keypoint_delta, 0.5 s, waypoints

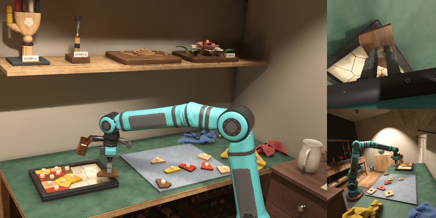R -166 803 1548, 1 100 0, 15 0 -99, 17. Camera 896, 3 30 95, 99 -10 0

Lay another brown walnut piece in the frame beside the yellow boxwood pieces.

R389514465495500478504500517
